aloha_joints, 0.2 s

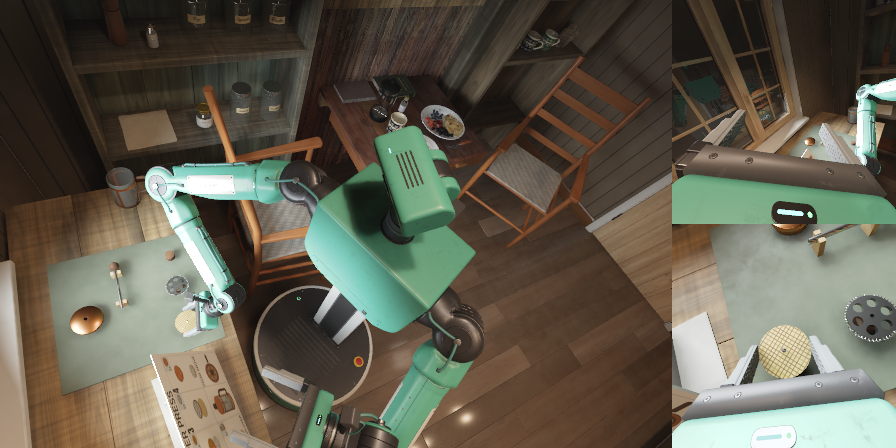R joints 51 52 -109 119 5 -84 -52, 426 -306 43, 52 -34 -78, -55 -83 -1, 73. L joints 42 14 -10 134 -111 77 -22, 490 47 615, 40 -91 -7, -85 -34 -40, 110. Torso joints 754. Base. Camera 565 76 1311, -52 -22 -83, -67 70 24
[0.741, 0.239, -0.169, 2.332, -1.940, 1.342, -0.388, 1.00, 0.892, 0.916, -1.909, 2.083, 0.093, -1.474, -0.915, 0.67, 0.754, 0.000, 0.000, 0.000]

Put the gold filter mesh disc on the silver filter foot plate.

[0.741, 0.239, -0.169, 2.332, -1.940, 1.341, -0.388, 1.00, 0.888, 0.911, -1.909, 2.076, 0.091, -1.470, -0.913, 0.63, 0.754, 0.000, 0.000, 0.000]
